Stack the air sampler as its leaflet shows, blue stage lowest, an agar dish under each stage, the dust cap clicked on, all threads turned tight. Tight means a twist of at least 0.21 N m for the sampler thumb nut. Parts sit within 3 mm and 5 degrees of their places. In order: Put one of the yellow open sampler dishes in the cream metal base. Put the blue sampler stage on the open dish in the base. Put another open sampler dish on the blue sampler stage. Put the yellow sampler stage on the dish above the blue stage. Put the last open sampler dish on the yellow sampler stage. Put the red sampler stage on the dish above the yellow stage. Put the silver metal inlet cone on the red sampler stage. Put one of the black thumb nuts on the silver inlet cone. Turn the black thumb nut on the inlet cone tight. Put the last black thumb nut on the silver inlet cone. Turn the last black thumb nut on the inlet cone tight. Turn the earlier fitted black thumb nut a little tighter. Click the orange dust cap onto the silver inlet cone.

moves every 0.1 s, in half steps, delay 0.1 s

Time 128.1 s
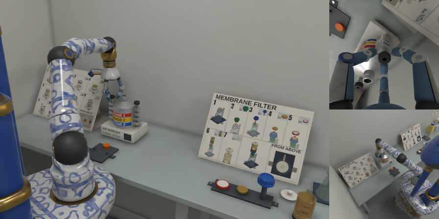C523 R438633598502600502516498599037t500474646i523514647m478513647e409569521

R500498500497388498500e518488495
R500498500497388498500
R500500500497388498500
R503500499497390498500
R500500500497390498500e517494497
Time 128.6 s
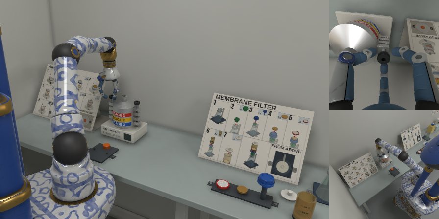C523 R438633598502600502423501564037t500474646i523514647m478513647e414566519

R500500500497388498500
R500500500497388498500
R501500498498388499500
R498500499498388499500e515494496
R500498500497388498500
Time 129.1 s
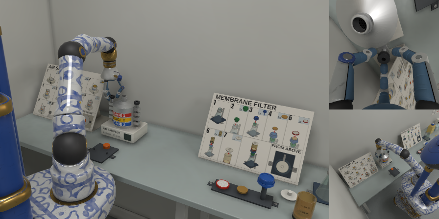C523 R438633598502600502406502466037t500474646i523514647m478513647e419564518

R500500500497392498500t500502500i497498500m502499500
R500500500498408499500t500505500i495497500m504497500
R500500500498428499500
R500498500498460499500t500505500i495497500m504497500
R500498500500486500500t500505500i495497500m505498500
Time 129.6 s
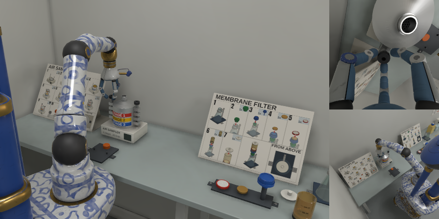C523 R438633598502600501461502408028t500478647i519511647m481511647e423564518

Rt500499500i495497500m505498500
Rt500501499i498499499m501500499
R500500500500506500500t500507497i492495495m507496496
R500500500500528500500t500514494i485491491m514492492
R500500500502556501500t500517493i480488488m519489489e484502502
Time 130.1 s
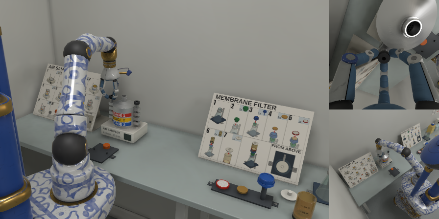C523 R438633598502600501460502409023t500479646i517509647m484510646e423564518

R500498500503582502500i480489489
R498498499503602502500m517488490
R500498500502610501500i480491489
R500498500502612501500m516487490e477508506
R500498500503612502500
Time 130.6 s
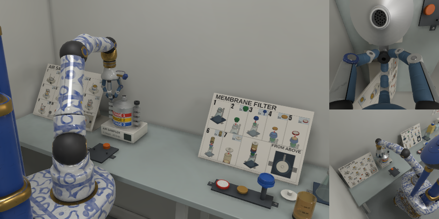C523 R438633598502600501405502470021t500481646i516508646m485510646e418565519

R499498497503612502500
R501498498503612502500e479508505
R500498500503612502500
R500498500503612502500
R500498500503612502500e479510505
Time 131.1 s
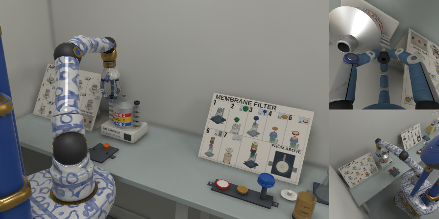C523 R438633598502600502426500567021t500481646i515509646m484510646e413567520

R501498498503612502500
R499498497503612502500i482490490m517487489
R499498497503612502500e478514507
R498498499503610502500
R500498500503610502500t500514493i482489489m518486488
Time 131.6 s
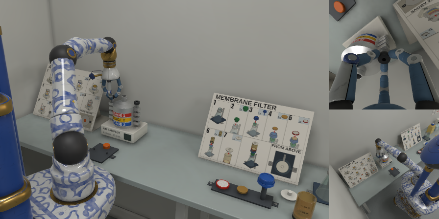C523 R438633598502600501520498598022t500481646i515510646m484510647e407570522

R501498498503612502500e480514508
R499498497503612502500
R499498497503612502500
R499498497503612502500e480518508
R498498499503612502500
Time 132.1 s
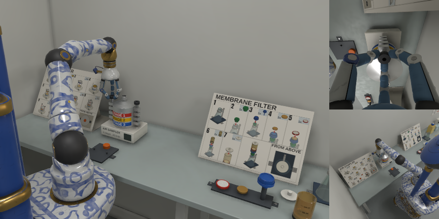C523 R438634598502600501594498533022t500481646i516510647m484510646e402574524

R498498499503612502500
R499496497504612501500e481520506
R499496497503612502500
R498498499503612502500
R498498499503612502500i480490489m516485489e484520509
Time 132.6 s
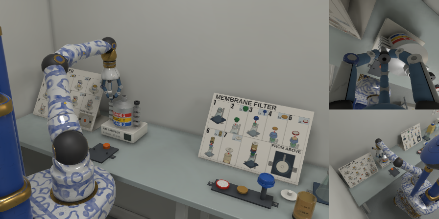C523 R438634598501600502577500436022t500481646i516509647m484510646e399579526

R498496499503612502500
R498496499503612502500
R498498499503608502500t500511495i485492492m513489492e489520509
R498496499502592501500t500504499i495497498m505497498
R498496499502572501500t500499500i501500500m500501500
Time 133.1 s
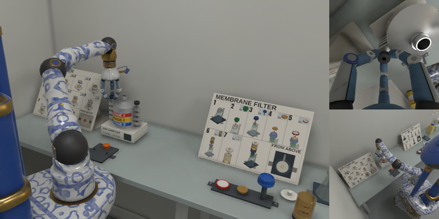C523 R438634598502600502486502401022t500480646i516510647m484509646e395585529

R498498499502542501500i501501500m499501500
Rt500499499i501501499m498501499
Rt500499499i501502499m498501499
Rt500496499i504503499m495502500
Rt500495500i504503500
